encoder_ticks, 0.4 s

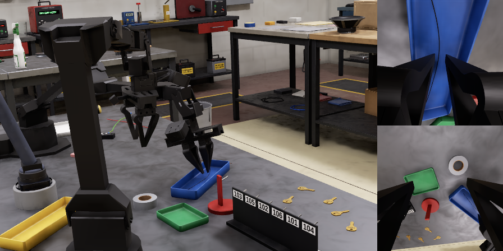R joints 59 -8 108 1 81 61, 215 -206 179, -2 -1 -100, 3 100 -1, 66. L joints 56 59 32 1 73 -78, 414 -70 28, 14 -24 -96, 69 -67 27, 13. Camera -95 -1285 497, 35 90 -26, 92 -38 -6
2720,1953,3278,2058,2975,2740,66,2690,2725,2407,2059,2876,1157,13

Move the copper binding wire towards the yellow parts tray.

2720,1953,3278,2058,2975,2740,66,2681,2678,2356,2013,3006,1388,25
